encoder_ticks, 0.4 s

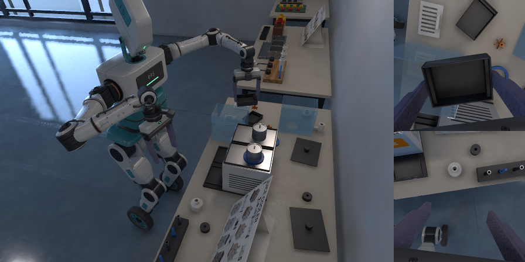R joints 103 65 -80 115 97 -103 56, 422 -302 1037, 15 -1 -99, -10 -100 0, 100. L joints 104 55 -100 88 100 -86 -24, 520 319 956, 6 -9 -99, 83 56 0, 109. Torso joints 336. Base. Camera 986 -919 1809, -42 65 -63, 86 50 -6
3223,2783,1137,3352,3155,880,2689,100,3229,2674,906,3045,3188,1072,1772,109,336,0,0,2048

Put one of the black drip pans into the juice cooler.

3223,2778,1136,3349,3154,879,2691,100,3230,2679,907,3048,3187,1072,1771,99,336,3,0,2005
